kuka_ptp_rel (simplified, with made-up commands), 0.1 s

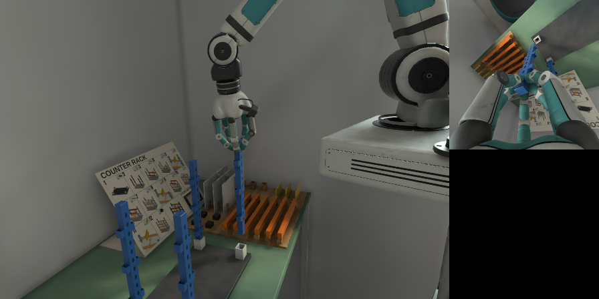R joints -32 10 126 -15 48 21, 424 169 1173, 5 -20 -98, 93 36 -2, 12, tips 0 -14 146, 14 -5 147, 7 11 146, -8 11 145, -16 -5 147. Torso joints 875. Base. Camera -92 719 1368, 69 -67 -26, -71 -71 -5

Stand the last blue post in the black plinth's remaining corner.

PTP_REL {A1 -0.84, A2 0.92, A3 0.12, A4 -0.13, A5 -0.86, A6 1.10}
GRIP(0.0)
SET_middle({middle_x 1.1, middle_y -0.1, middle_z 0.0})
SET_ring({ring_x -1.0, ring_y 0.0, ring_z 0.3})
